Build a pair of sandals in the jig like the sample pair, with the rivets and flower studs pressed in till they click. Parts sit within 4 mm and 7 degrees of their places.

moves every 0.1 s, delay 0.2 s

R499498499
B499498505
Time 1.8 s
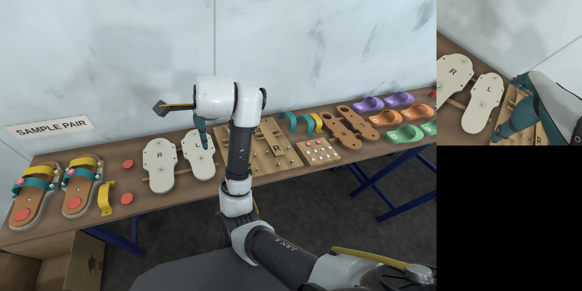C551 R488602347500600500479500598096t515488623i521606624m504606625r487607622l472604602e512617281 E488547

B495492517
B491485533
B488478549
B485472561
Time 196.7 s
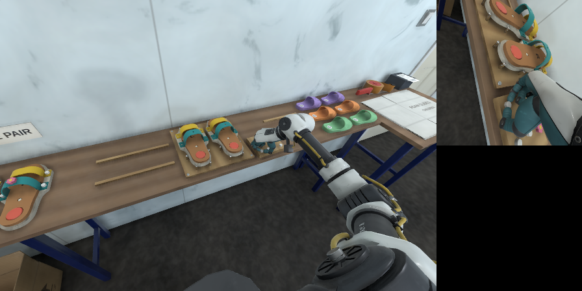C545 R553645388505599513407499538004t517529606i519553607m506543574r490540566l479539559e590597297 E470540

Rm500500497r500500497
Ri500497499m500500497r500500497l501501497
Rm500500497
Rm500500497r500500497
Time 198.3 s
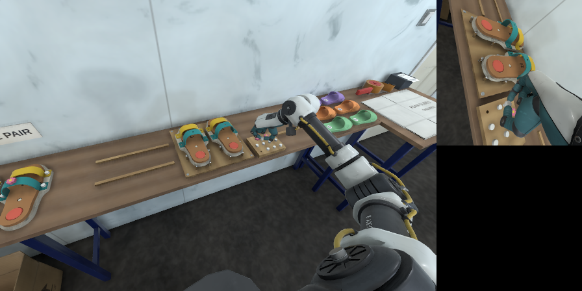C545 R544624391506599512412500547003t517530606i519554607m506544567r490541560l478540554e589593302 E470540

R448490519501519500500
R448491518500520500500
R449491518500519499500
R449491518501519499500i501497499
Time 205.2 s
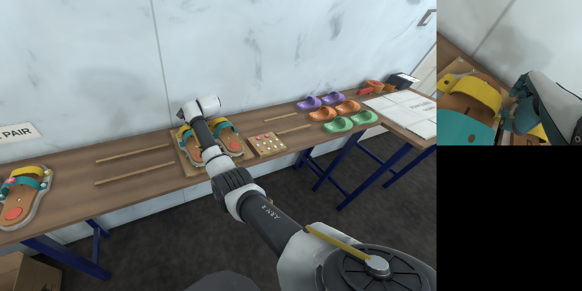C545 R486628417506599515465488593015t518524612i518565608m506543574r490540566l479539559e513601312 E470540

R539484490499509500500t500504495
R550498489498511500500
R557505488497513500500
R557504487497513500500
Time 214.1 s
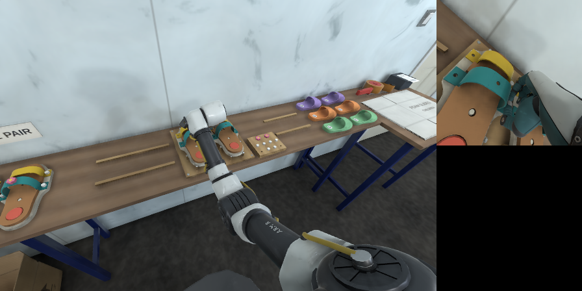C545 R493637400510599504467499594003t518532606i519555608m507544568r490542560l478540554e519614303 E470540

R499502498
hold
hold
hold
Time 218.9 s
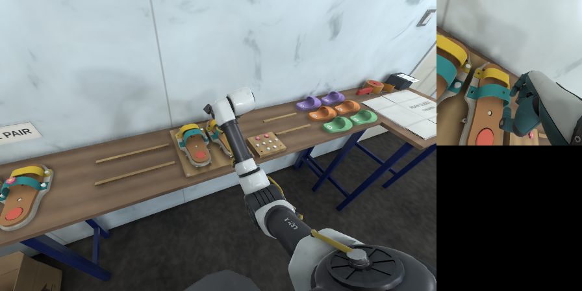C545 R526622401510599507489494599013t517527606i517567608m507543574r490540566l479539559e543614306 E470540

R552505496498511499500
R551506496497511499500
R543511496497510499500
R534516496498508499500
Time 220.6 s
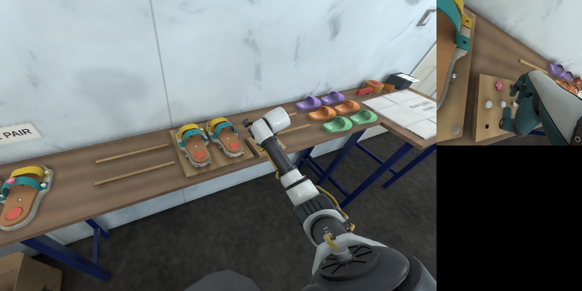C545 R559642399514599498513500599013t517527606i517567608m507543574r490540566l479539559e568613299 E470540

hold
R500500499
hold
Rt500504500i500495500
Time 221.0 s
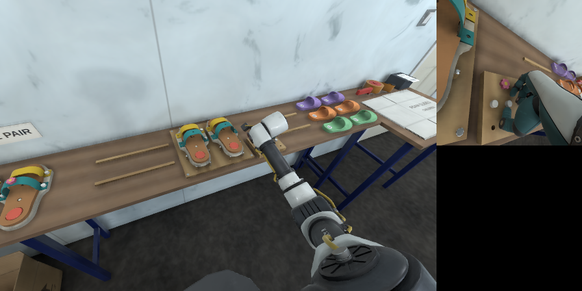C545 R559645399513599498513500599013t517527606i517567607m507543574r490540566l479539559e567614299 E470540

hold
Rt500504500
Ri500496501
Rt500502500i500496501
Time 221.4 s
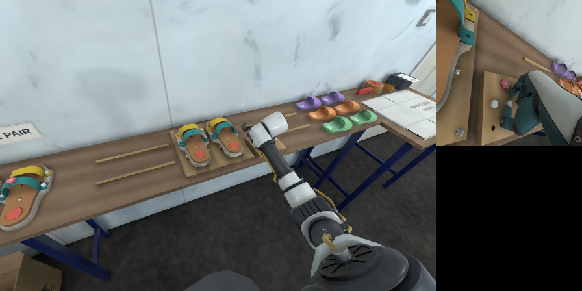C545 R559645399513599498513500599007t517531606i518563607m507543574r490540566l479539559e567614298 E470540

R500499498500500499500t500498500i500496501
R500500498t500497500i501495500
Ri501495500
Rt500498500i501495500
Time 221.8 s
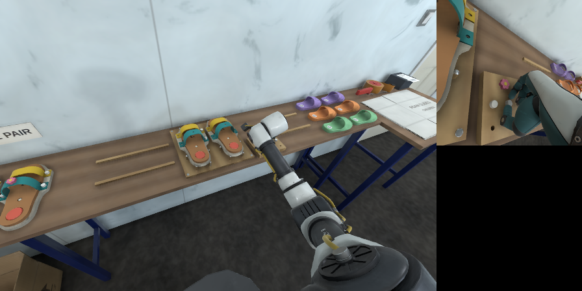C545 R559645399514599499513499599006t517530606i518560608m507543574r490540566l479539559e567614299 E470540

Ri501494500
hold
Ri501494499
Ri501493499
Ri500497498
Rt500504499i500499499m499500499r500500499
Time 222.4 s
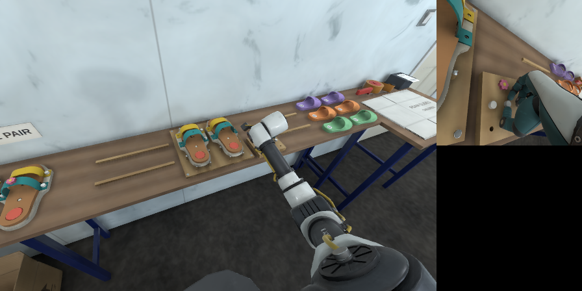C545 R559645399514599499513500599005t517528606i519554608m507543574r490540566l479539559e567614299 E470540

Rt500505499i500498498m500500497r500500497l501500497
hold
Rm500500497r500500497
Rm500500497r500500497l500500497
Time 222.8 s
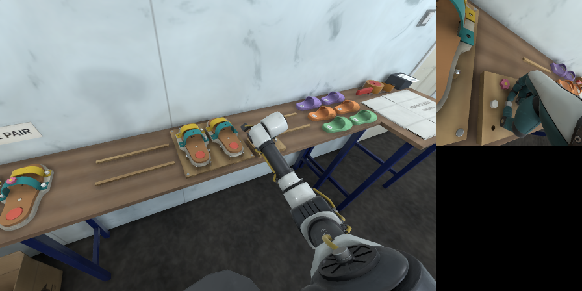C545 R559645399514599499513500599003t517531606i519554607m506543572r490540564l479539558e567614299 E470540

Ri501496498m500500497r500500497
Rm500500497r500500497
R500499499m500500497r500501497l500501498
R500496499
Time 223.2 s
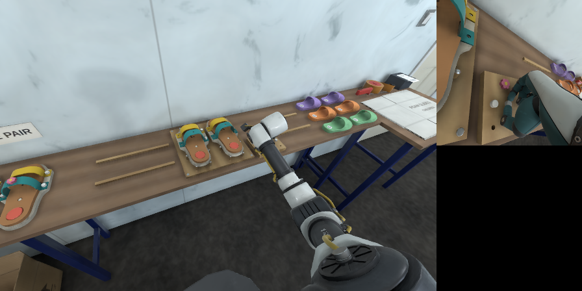C545 R559645399514599499513500599002t517531607i519555608m507544569r491540561l479539555e567614299 E470540

R500491499m500500497
R500487499m500501498r499501499l500501499
R499485499
R496484500500499500500
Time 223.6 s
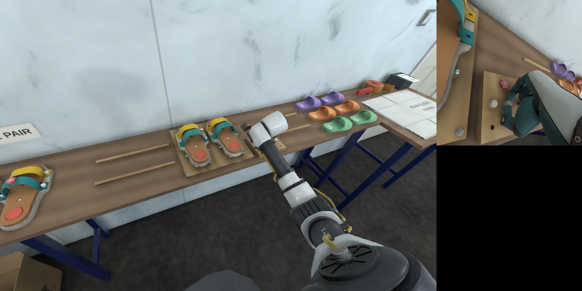C545 R559643399514599498513500599002t517532606i519555608m507544565r491541559l479540553e567613299 E470540

R492482504500497500500r500501499l500501500
R480484514500492500500
R467489523500487500500
R457490530500483500500
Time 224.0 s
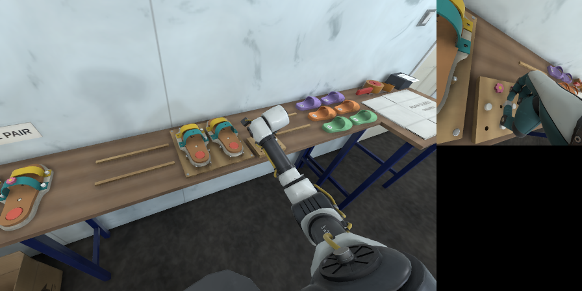C545 R555637402514599499508500600003t517532606i519555608m507545564r490542557l478541552e564612303 E470540

R455490532501482500500
R454489533501482500500
R455490532501482500500
R457491530501482500500
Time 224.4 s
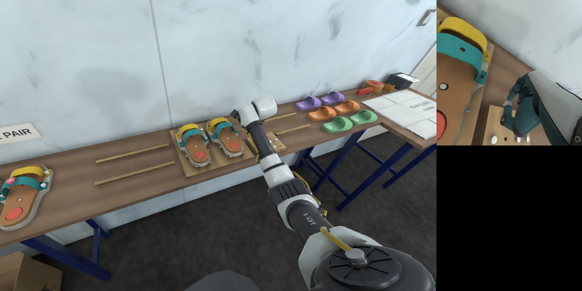C545 R540634413514599502486500599003t517532606i519555608m507545564r490542557l478541552e545606314 E470540

R462494527501484500500
R474501517501490500500
R488507507501496500500
R497507500
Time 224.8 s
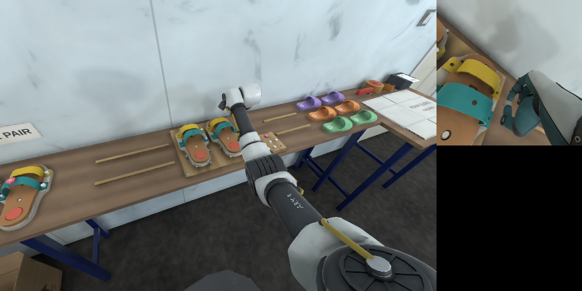C545 R522632427513599505462500593003t517532606i519555608m507545564r490542557l478541552e531592323 E470540

R500501499
hold
hold
hold
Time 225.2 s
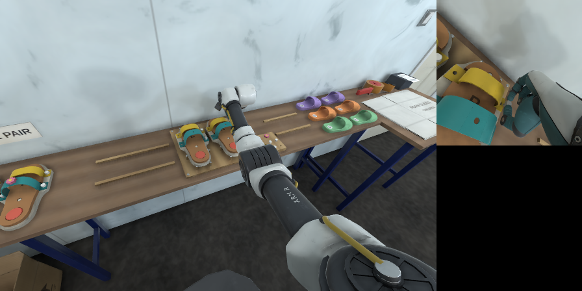C545 R521634427513599506461500592003t517532606i519555608m507545564r490542557l478541552e530591323 E470540

R499500499
R498501500
R498502500
R498501499
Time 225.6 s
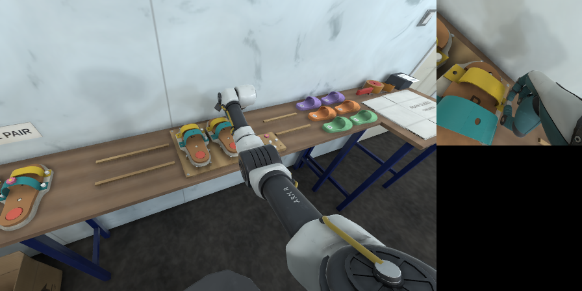C545 R521635428513599506461500592003t517532606i519555608m507545564r490542557l478541552e529590323 E470540

R499500498
R499499498
R500501498
R500502498
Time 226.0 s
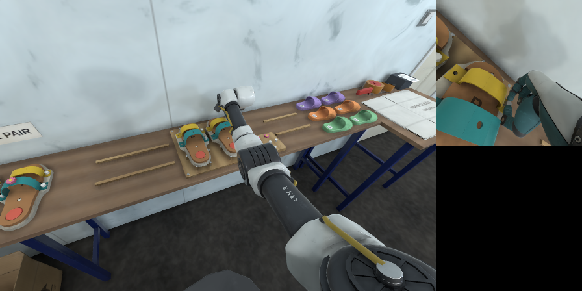C545 R521636428513599506461500592003t517532606i519555608m507545564r490542557l478541552e529590323 E470540

R500502497
R499501497
hold
hold
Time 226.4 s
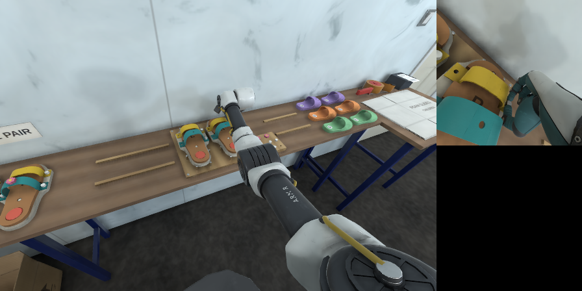C545 R521638428513599506461500592003t517532606i519555608m507545564r490542557l478541552e529590323 E470540

R500498498
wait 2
Rt500501500i500498499
Rt500501500i500499500
Rt500498500i500502500
Rt500495500i500504499
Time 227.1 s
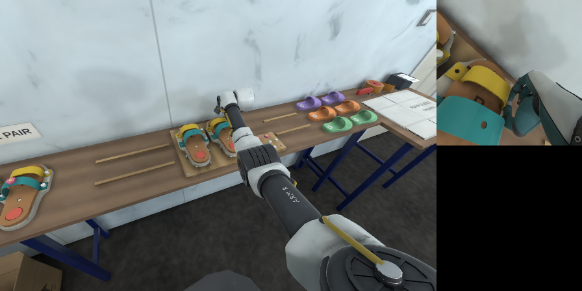C545 R521638428513599506461500592003t517532607i519555608m507545564r490542557l478541552e529590323 E470540

Rt499493499i499509499m500499502r500500502l500500502
Rt500496500i499509500m500499505l501498503
Rt500502500i499505500m500500506r500498506l500499503
Rm500500506r500499505l501498503
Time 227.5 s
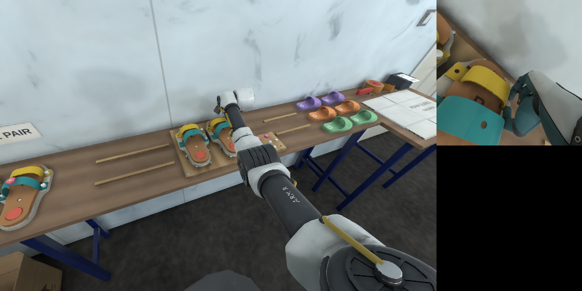C545 R521638428513599506461500592011t517526606i518561607m507544565r490542558l478541553e529590323 E470540

R500496498m500500505r500500504l501498503
R499493500502500501500r500500502l501499503
R499491502504501503500r500500502l500500502
R498493504506502504500
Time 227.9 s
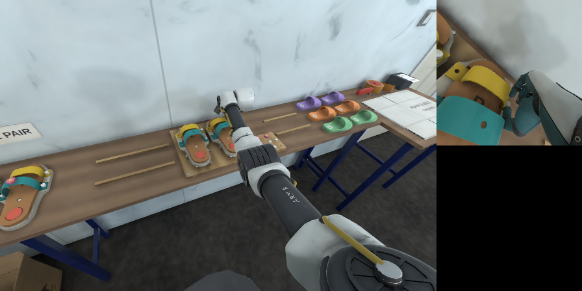C545 R520637428513599507461498592010t517529607i518565608m507543573r490541564l479538558e529590323 E470540

R498495505507502504500l500500501
R498498504505502503500r500500501
R499500502503501502500
R500503500
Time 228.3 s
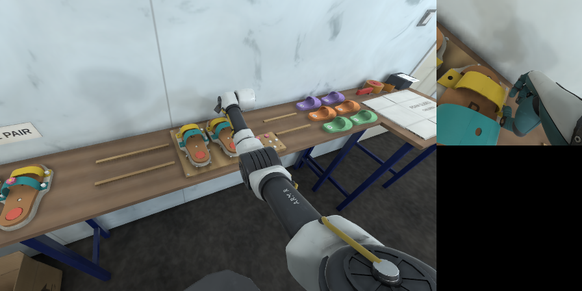C545 R520636431508599514464489593009t517529607i518565608m507543574r490541566l479539559e530593322 E470540

R500505498
R500506498
R500508498
R500511498
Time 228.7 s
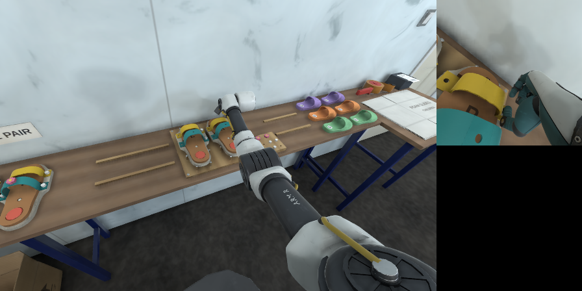C545 R520637432507598516465487593009t517530606i518565608m507543574r490541566l479539559e530593322 E470540

R500513498t501498502
R500515498t501497503
R500517499t501497504
R500517499t500496505
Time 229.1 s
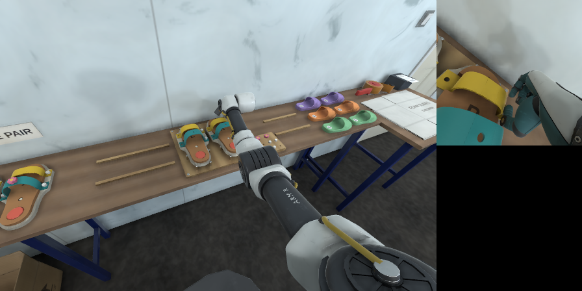C545 R520638433507598516465487593008t518531603i518565608m507543574r490541566l479539559e530591324 E470540

R500518499t500496506
Rt500495507
hold
Rt499495508
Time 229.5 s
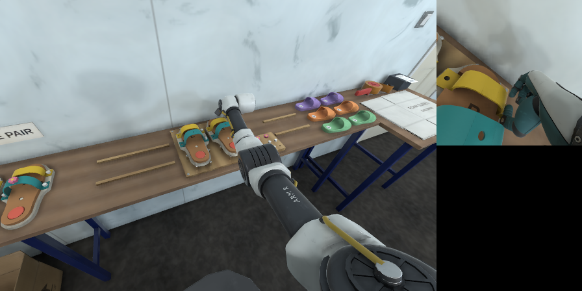C545 R520638434506598516465487593008t518531603i518565608m507543574r490541566l479539559e529590326 E470540

Rt499494508
R499516498t499494508
R499507497t499494508
R499495496t499491508i500502500
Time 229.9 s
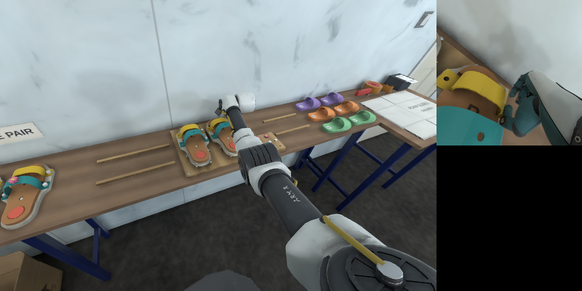C545 R520638434506598516465487593008t518531604i518565608m507543574r490541566l479539559e529590326 E470540

R501484495500501499500t499490507
R505477492t499490504
R516481481500502500500t500497499
R529492470498504500500t501504495
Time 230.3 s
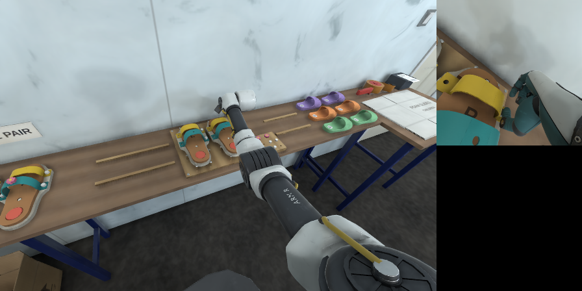C545 R520633430507599515465488593018t516522612i518566608m507544574r490541566l479539559e532594321 E470540

R538502463497506500500t501506495
R541504462497506500500
R542505460496506500500t500502498
R542504459496506500500
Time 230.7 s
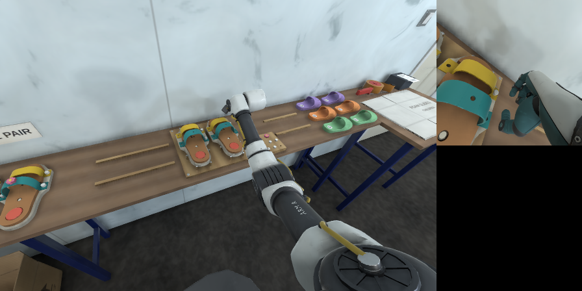C545 R534632417508599512472491596014t517526607i518567608m507544574r490541566l479539559e548607312 E470540

R542504459496507499500
R542504460496507499500
R540504462496506500500
R536505466496505500500
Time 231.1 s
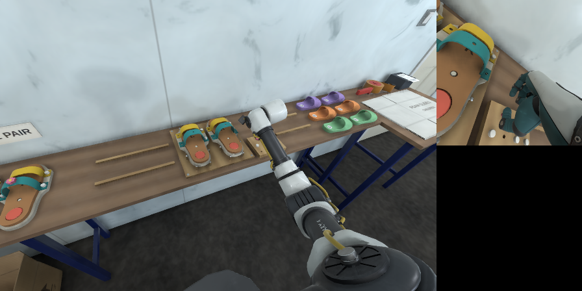C545 R552635401510599506481496598013t517527606i518567608m507544574r490541566l479539559e573610300 E470540

R524509476497503500500
R511512487498502500500
R503508495
R500503499
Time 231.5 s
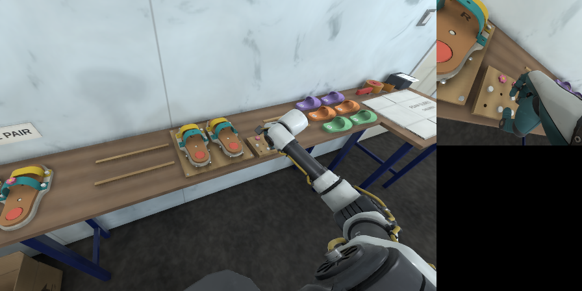C545 R561638391510599502486499599013t517527606i518567608m507544574r490541566l479539559e590602291 E470540

hold
hold
hold
R500504499
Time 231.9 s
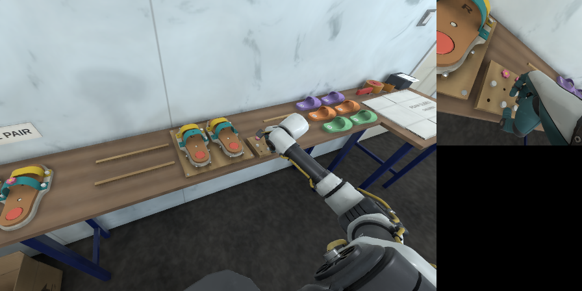C545 R562640390510599501486500599013t517527606i518567608m507544574r490541566l479539559e590602291 E470540

R500510500
R499512500
R499509500
R499504499
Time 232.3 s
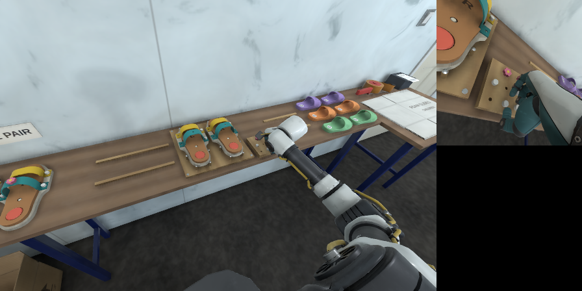C545 R562644391510599501486500599013t517527606i518567608m507544574r490541566l479539559e588605291 E470540

hold
R500500498i499501501
Rt500504500i500496501
hold
Rt500504500i500496501
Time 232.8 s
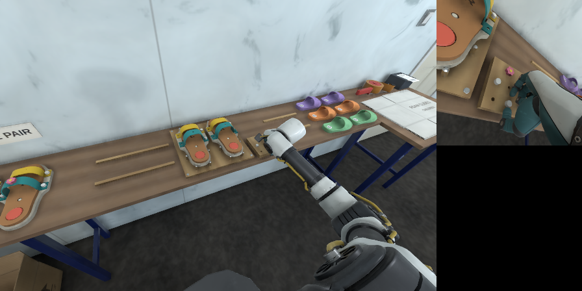C545 R562645391510599502486500599013t517527606i517566607m507544574r490541566l479539559e588606290 E470540

Rt500503500i500496500
Ri500496500
Rt500499500i500496500
Rt500497500i500496501
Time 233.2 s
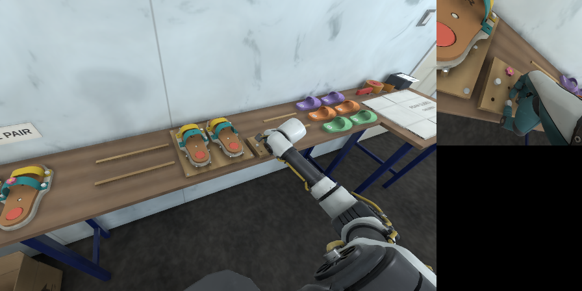C545 R562645391510599502486500599006t517531606i518562607m507544574r490541566l479539559e588606290 E470540

Ri500496501
Ri500496501
Ri500495500
Ri500495500
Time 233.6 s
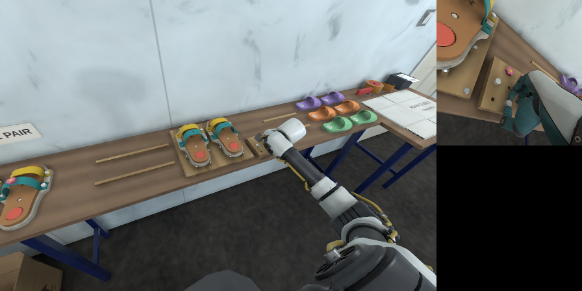C545 R562645391510599502486500599006t517529606i518557608m507544574r490541566l479539559e588606290 E470540

Ri500495500
Rt500502500i500499500
Rt501505498i501498498m500500498r500500498l500501498
Rm500500497r500500497l501500497
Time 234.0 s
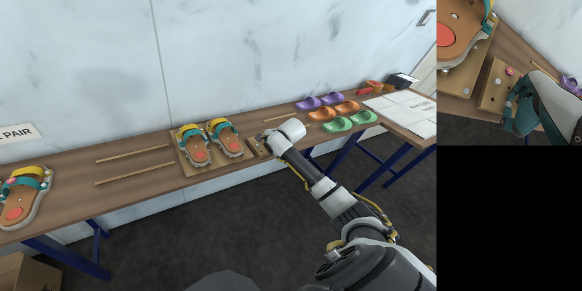C545 R562645391510599502486500599005t517528607i519553608m507543574r490541566l479539559e588606290 E470540

Rt501504498i501497498m500500497
Rt500503499i500496499m500500497r500500497l501501497
Rm500500497r500500497l500500498
Rm500500497l500500498
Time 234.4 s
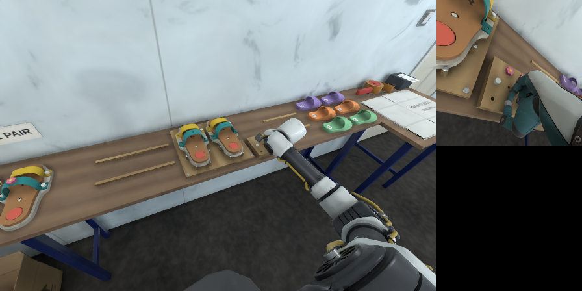C545 R562645391510599502486500599002t518532606i519555607m507544570r490541563l479539556e588606291 E470540

Rm500500497r500500497l500500498
R500499499
R500495499m500500497r500501498
R500491499
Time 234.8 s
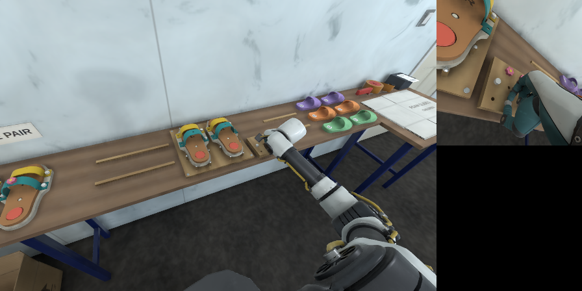C545 R562645391510599502486500599002t518532607i519555608m507544567r490540560l479539554e588606291 E470540

R499488499m500501498r499501499l500501499
R498485499
R497482500
R491483505500498500500
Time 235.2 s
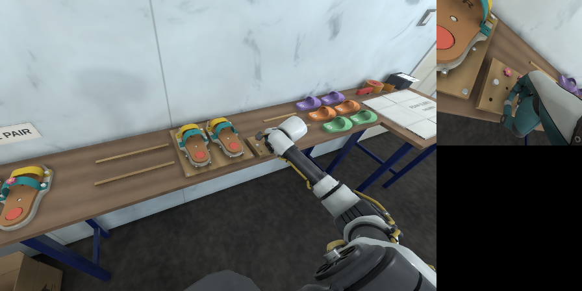C545 R562641391510599501486500599002t518532607i519555608m507544564r490542558l479540553e589603291 E470540

R479487514501496500500
R467490521500495500500
R458490526500494500500
R455489528500493500500
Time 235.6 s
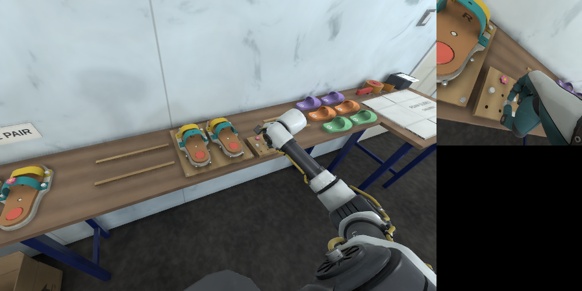C545 R554636396510599502482500598002t518532607i519555608m507545564r490542558l478541552e578608297 E470540

R455489529501493500500
R458490527501493500500
R460491525501493500500t499501499i501495497r500501499l500501500
R470497518501495499500
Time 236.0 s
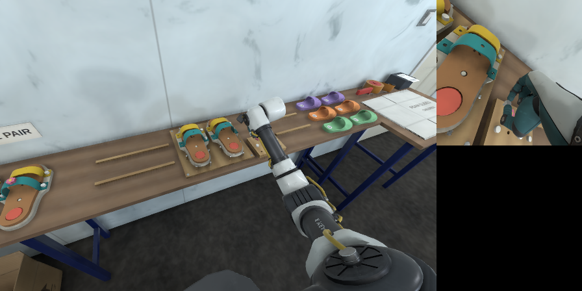C545 R538633407509600503473500596002t518532607i519555608m507545564r490542558l478541552e553609309 E470540

R483505509
R494508502
hold
hold
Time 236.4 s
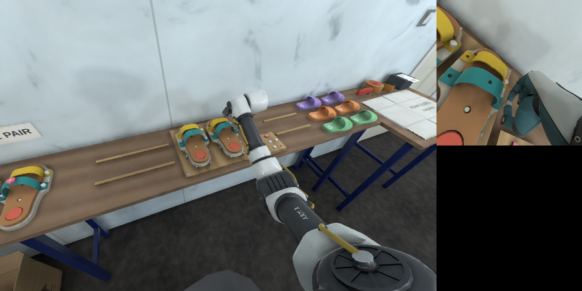C545 R528634414510599504468500595003t517532607i519555608m507545564r490542557l478541552e543606313 E470540

hold
hold
R498500499
R496502500
R496502500
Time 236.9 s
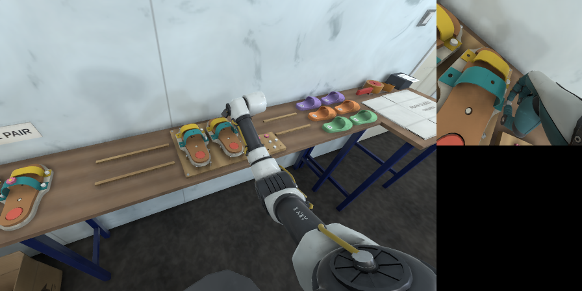C545 R528634414510599504468499595003t517532607i519555608m507545564r490542557l478542552e543607313 E470540

R497501499
R499501499
hold
R500501498
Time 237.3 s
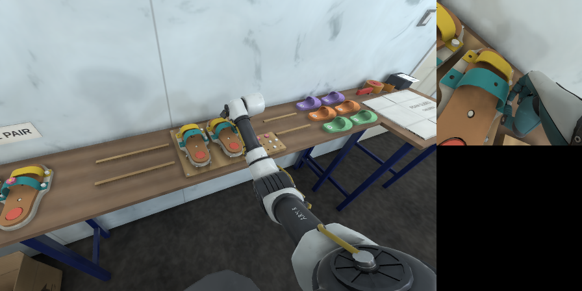C545 R527636414510599504468499595003t517532607i519555608m507545564r490542557l478542552e541607313 E470540

R500502498
R499502498
R499501498
hold
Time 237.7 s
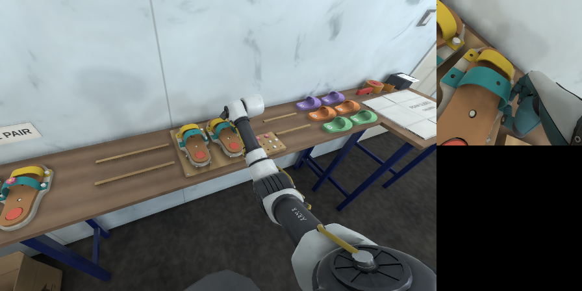C545 R527637414510599504468499595003t517532607i519555608m507545564r490542557l478542552e541607313 E470540

R500499498
hold
hold
hold
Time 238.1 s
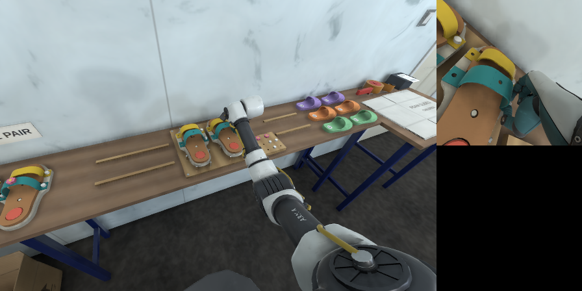C545 R527638414510599504468499595003t517532607i519555608m507545564r490542557l478542552e541608312 E470540

Rt500500499i501497498
Rt499500500i500499500
Rt500498500i500502500
Rt500496501i499505500
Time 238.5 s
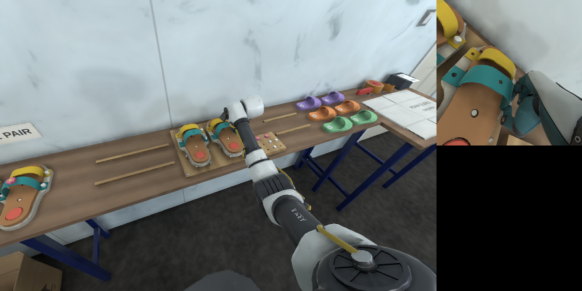C545 R527638414510599504468499595003t517531607i519555608m507545564r490542557l478542552e541608312 E470540

Rt500494500i499510499m500499503r500500502l500500502
Rm500499506r500500503l501498503
Rt500501499i499505500m500499507r500498506l500499502
Rm499500506l501498503
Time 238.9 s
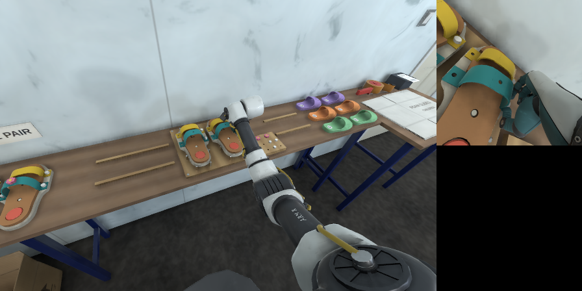C545 R527638414510599504468499595013t517526607i518565608m507543568r490542560l478540554e541608312 E470540

R499496499m499500504r500500502l501498503
R499493501502499501500r500500502
R498491503504499502500m500500502r500500502l500500502
R498493505507499503500
